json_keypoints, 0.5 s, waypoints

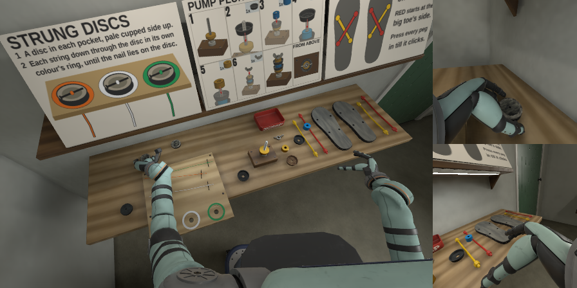R 418 -289 106, 63 44 -64, 57 -82 1, 81, tips 13 -10 103, 18 89 104, 3 90 105. L 545 535 -8, 76 11 -64, 15 -99 1, 42, tips 13 -2 105, 13 -76 106, 5 -37 63. Base. Camera 80 192 802, 54 1 -84, -5 -100 -4
{"right": {"points": [341.9, -341.4, 182.5, 388.7, -247.7, 105.3, 446.4, -330.2, 105.8], "thumb": [12.7, -10.4, 103.3], "index": [17.8, 89.1, 104.2], "middle": [3.4, 89.6, 105.2]}, "left": {"points": [454.0, 521.8, 68.9, 549.8, 504.4, -7.8, 540.7, 565.7, -8.1], "thumb": [13.2, -1.7, 104.5], "index": [13.3, -76.1, 105.8], "middle": [5.1, -36.6, 62.6]}, "base": [0.0, 0.0, 0.000]}

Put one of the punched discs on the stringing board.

{"right": {"points": [342.7, -341.1, 182.1, 389.4, -247.4, 104.8, 447.1, -329.8, 105.3], "thumb": [12.6, -10.2, 103.3], "index": [17.8, 89.0, 104.3], "middle": [3.4, 89.4, 105.3]}, "left": {"points": [455.5, 522.0, 69.7, 550.7, 507.8, -7.1, 542.5, 562.2, -7.5], "thumb": [12.4, -6.7, 104.5], "index": [12.1, -69.9, 104.9], "middle": [5.1, -36.6, 62.8]}, "base": [0.1, 0.0, 0.000]}
